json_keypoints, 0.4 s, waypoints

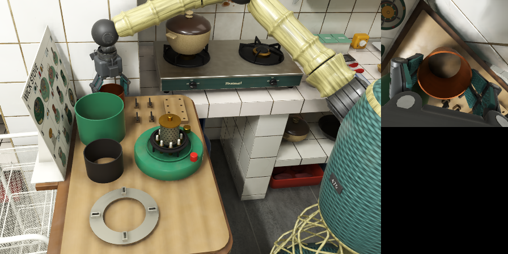R 822 -504 71, 0 0 -100, -91 -42 0, 93. Camera 756 587 800, -16 -76 -63, -98 16 6
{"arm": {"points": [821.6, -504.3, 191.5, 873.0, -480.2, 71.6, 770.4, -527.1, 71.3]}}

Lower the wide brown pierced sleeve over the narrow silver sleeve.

{"arm": {"points": [820.8, -503.9, 200.7, 867.6, -481.8, 80.9, 774.2, -524.5, 80.5]}}
